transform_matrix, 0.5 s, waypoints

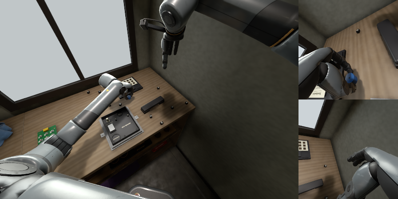R 606 36 380, 0 0 -100, 100 0 0, 96, tips 17 -13 122, 29 106 123, 6 107 125, -18 107 121. L 631 261 64, 0 0 -100, -95 32 0, 10, tips 17 -28 123, 25 -65 125, 6 -44 68, -13 -40 60. Base. Head 11 48. Camera 128 16 642, 65 13 -75, 20 -98 0
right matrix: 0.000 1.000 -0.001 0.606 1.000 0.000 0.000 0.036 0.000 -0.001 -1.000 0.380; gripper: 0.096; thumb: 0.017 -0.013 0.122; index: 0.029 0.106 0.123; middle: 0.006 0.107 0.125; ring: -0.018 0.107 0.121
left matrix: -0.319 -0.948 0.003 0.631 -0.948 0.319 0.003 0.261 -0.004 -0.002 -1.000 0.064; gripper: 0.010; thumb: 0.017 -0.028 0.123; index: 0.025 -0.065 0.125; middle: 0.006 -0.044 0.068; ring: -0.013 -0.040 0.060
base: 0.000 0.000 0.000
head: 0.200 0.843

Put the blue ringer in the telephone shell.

right matrix: 0.000 1.000 0.000 0.605 1.000 0.000 0.000 0.036 0.000 0.000 -1.000 0.380
left matrix: -0.496 -0.868 0.001 0.536 -0.868 0.496 0.003 0.286 -0.003 0.001 -1.000 0.087; gripper: 0.000; thumb: 0.018 -0.034 0.122; index: 0.025 -0.059 0.124; middle: 0.006 -0.044 0.066; ring: -0.013 -0.041 0.059
